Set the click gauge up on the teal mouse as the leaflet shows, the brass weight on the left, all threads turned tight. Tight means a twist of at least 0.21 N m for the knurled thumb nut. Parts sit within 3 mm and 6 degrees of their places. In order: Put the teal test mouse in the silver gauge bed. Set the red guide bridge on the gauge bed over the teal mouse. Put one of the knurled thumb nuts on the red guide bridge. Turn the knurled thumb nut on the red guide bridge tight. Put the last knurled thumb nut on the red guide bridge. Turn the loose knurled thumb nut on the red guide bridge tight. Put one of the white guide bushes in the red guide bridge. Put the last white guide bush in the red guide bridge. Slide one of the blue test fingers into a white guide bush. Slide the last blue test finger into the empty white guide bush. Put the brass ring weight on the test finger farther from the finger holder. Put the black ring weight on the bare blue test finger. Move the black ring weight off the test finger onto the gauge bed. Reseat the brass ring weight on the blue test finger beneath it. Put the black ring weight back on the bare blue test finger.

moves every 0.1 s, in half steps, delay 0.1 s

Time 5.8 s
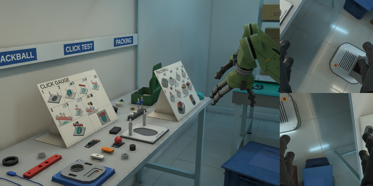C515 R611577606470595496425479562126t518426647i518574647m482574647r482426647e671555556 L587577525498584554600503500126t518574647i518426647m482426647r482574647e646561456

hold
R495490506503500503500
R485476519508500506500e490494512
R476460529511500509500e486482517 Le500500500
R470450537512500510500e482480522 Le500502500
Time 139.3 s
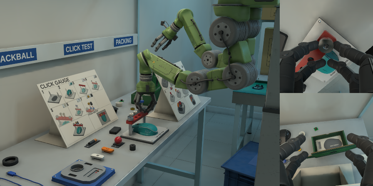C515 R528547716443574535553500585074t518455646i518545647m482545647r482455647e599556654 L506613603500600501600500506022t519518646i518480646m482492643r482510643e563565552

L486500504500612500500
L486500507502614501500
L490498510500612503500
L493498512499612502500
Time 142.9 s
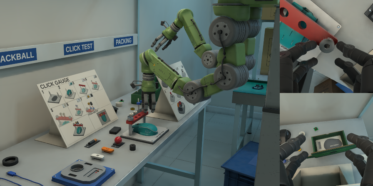C515 R528547716443574535553500585074t518455646i518545647m482545647r482455647e599556654 L510613609500600500476500597035t518525647i518475646m482475647r482525647e561576556

L491498514500384500500
L487500510500384500500
L485498506502382501500
L485498503502382501500
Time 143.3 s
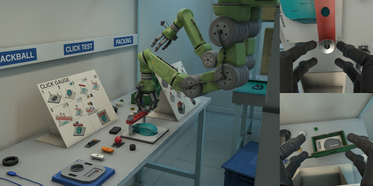C515 R528547716443574535553500585074t518455646i518545647m482545647r482455647e599556654 L508613612500600500410500544035t518525647i518475646m482475646r482525647e559571558

L484498500500384500500
L484498494500384500500
L485498490500384500500
L486498489500384500500
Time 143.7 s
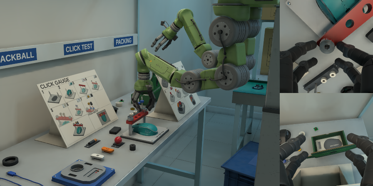C515 R528547716443574535553500585074t518455646i518545647m482545647r482455647e599556654 L504613612500600500409500460035t518525647i518475646m482475646r482525647e558566559

L489500485500382500500
L491500482502384501500
L497498482502384501500
L500498482501384498500e503490490
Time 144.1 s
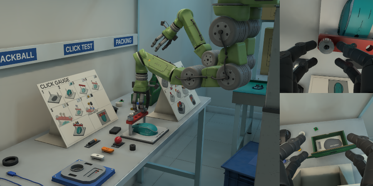C515 R528547716443574535553500585074t518455646i518545647m482545647r482455647e599556654 L501613609500600500472500404035t518525647i518475646m482475646r482525647e558562557

L502498481501384498500e505500491
L507500479500384500500e506508489
L510500482500382500500e509508489
L513500485500382500500e510508490
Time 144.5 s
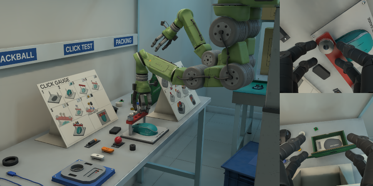C515 R528547716443574535553500585074t518455646i518545647m482545647r482455647e599556654 L502613605500600500555501417035t518525647i518475646m482475646r482525647e559561555

L516498490501384498500e509506492
L519498492501384498500e511506493
L519498495500382500500e509506495
L520498498500382500500e508504496
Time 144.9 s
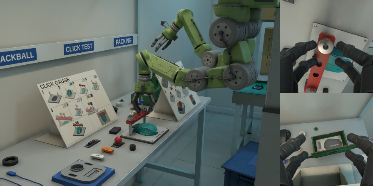C515 R528547716443574535553500585074t518455646i518545647m482545647r482455647e599556654 L505613604500600501599500489035t518525647i518475646m482475646r482525647e562562552

L517500501501384498500e506504499
L516500506501384498500e504502501
L515500510498382499500e501498506
L511498512500390500500e501492506
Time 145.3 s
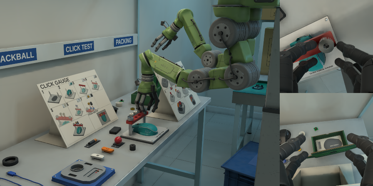C515 R528547716443574535553500585074t518455646i518545647m482545647r482455647e599557655 L509613605500600501572500569035t518525647i518475646m482475646r482525647e564563551

L506498508500432500500
L504498501500476500500
hold
hold
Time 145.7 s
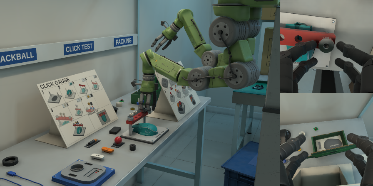C515 R528547716443574535553500585074t518455646i518545647m482545647r482455647e599556654 L510613606500600500538500592035t518525647i518475646m482475646r482525647e564562552

Lt500497500i500502500m500502500r500497500
Lt500495500i500505500m500505500r500495500
Lt500495500r500495500
Lt500495500i500505500m500505500r500495500
Lt500495500i500505500m500505500r500495500
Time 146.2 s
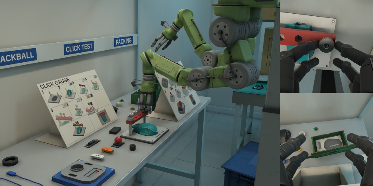C515 R528547716443574535553500585074t518455646i518545647m482545647r482455647e599556654 L510613606500600500538500592026t518520647i518479647m482479646r482520647e564562552

Lt500496498i500506498m500506498r500494498
Lt500486494i500520492m500518492r500481492
Lt500478490i500531485m500528486r500472485
L500500497500508500500t500480491i500529486m500522489r500478488
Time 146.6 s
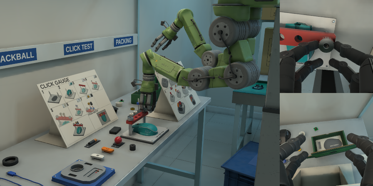C515 R528547716443574535553500585074t518455646i518545647m482545647r482455647e599556654 L510613606500600500538500592022t518519646i518481646m482494641r482505641e564562552

L496498492500548500500t500480492i500528488m500514494r500486494
L493498486502592501500t500481492i500526489m500511495r500488495
L487498487502612501500t500483493i500525490m500510496r500490496
L486498489500616500500t500484494i500523491m500508497r500491496
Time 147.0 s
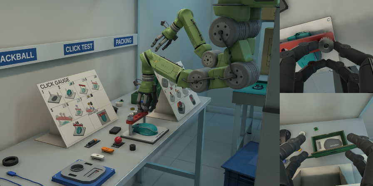C515 R528547716443574535553500585074t518455646i518545647m482545647r482455647e599556654 L509613605500600501575500566021t518518646i518481646m482494641r482505642e564563552

L484498492500618500500t500486495i500521492m500507498r500493497
L483498496500618500500i500520493m500506498r500494498
L483498502500618500500t501488495i500518493m500504498r500496498
L485498506502616501500t501489496i500516494m500503499r500497499
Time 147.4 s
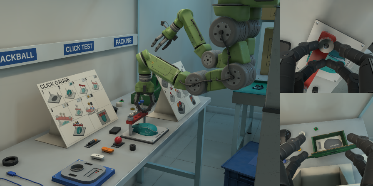C515 R528547716443574535553500585074t518455646i518545647m482545647r482455647e599556654 L505613603500600500599500485022t518518646i518480646m482494642r482506643e562567553

L488498508502616501500t500490496i500515495m500501499r500498499
L490498512500618503500t500491497i500514496m500501500r500499500
L493498515499618502500i500514496m500500499
L496498517500618500500i500513496m500500499r500500499
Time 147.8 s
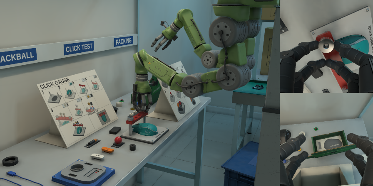C515 R528547716443574535553500585074t518455646i518545647m482545647r482455647e599556654 L501613606500600500542500409023t518518646i518480647m482493643r482507643e558570556

L502500517500616500500m500499500r500500499
L506498518500618500500t500491497
L510500516500618500500e495506512
L514500514500618500500t500490497i500514495m500502500r500498500e501502508
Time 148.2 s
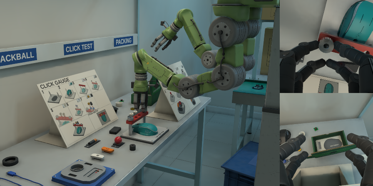C515 R528547716443574535553500585074t518455646i518545647m482545647r482455647e599556654 L501613609500600500468500405023t518519647i518480647m482492643r482507642e556572558

L517498511500618500500e503500505
L519500508500618500500e505500504
L520500504500616500500e507502501
L523498501500616500500t500491497i500511496m500499500r500501500e508502499
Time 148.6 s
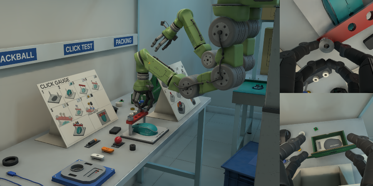C515 R528547716443574535553500585074t518455646i518545647m482545647r482455647e599556654 L504613612500600500403500474022t518519647i518481647m482492643r482506643e557572560

L521500497500616500500t500492498i500509497m500498501r500503501e511502496
L521500494500618500500t500492497i500508497m500497501e512500492
L520498488500618500500t500493498i500508498r500503501
L517500486500616500500i500507498
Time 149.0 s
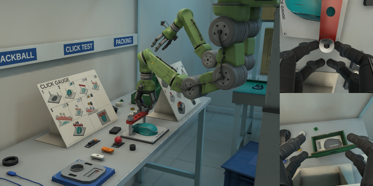C515 R528547716443574535553500585074t518455646i518545647m482545647r482455647e599556654 L508613612500600500412500548023t518520647i518481647m482490644r482509644e559573559

L514500483500616500500t500492497i500508497r500501500
L510498482500616500500i500509497m500501500
L507500479500618500500r500499500
L502500481502608501500t500494498i500507498
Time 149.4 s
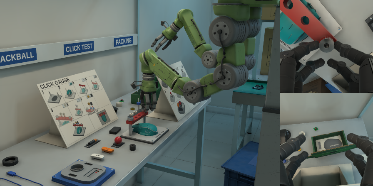C515 R528547716443574535553500585074t518455646i518545647m482545647r482455647e599556654 L510613609500600500481500598023t518519647i518480647m482490644r482510644e561576557

L500498487500568500500t500498500i500503499m500499500
Lt500501500i500500499r500501500e502486494
L500498497499504502500t500502500i500499500m500498500r500502500
Lt500502500i500499500m500497500r500503500
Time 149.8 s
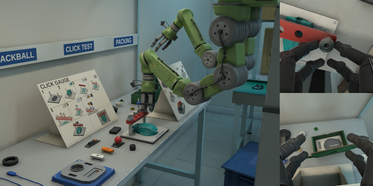C515 R528547716443574535553500585074t518455646i518545647m482545647r482455647e599556654 L510613607500600500522500598025t518521647i518479647m482489644r482509644e561578556

Lt500502500i500498500m500496500r500504500
Lt500505500i500494500m500491501r500509501
Lt500504500m500490502r500511502
Lt500502499i500497500m500491502r500510502
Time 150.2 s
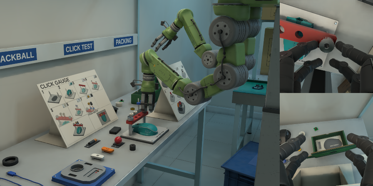C515 R528547716443574535553500585074t518455646i518545647m482545647r482455647e599556654 L510613607500600500522500598033t518525647i518476647m482483644r482515644e561578556

Lm500494502r500507502
L503500500501492498500m500496501r500504501
L503500505501452498500r500503501
L501500511500408500500
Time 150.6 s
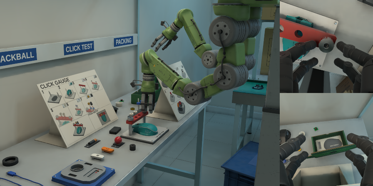C515 R528547716443574535553500585074t518455646i518545647m482545647r482455647e599556654 L510613608500600501507499600036t518525646i518474647m482476647r482524646e561577556

L499500514500386500500m500499500
L494500513500382500500
L490500512500384500500
L488498511500384500500
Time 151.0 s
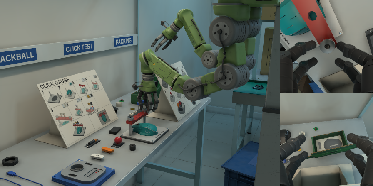C515 R528547716443574535553500585074t518455646i518545647m482545647r482455647e599556654 L509613611500600500437500578036t518525646i518474647m482475647r482525647e560574557

L486498507500384500500
L485498503502384501500
L483498499502384501500
L484498494500384500500
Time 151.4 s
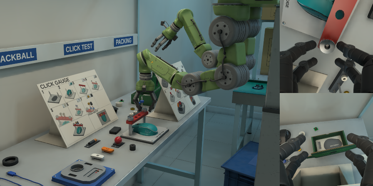C515 R528547716443574535553500585074t518455646i518545647m482545647r482455647e599556654 L506613612500600500400500502036t518525646i518474647m482475647r482525647e559569558

L485498490500384500500
L486498489500384500500
L489498485501384498500
L491500482500384500500
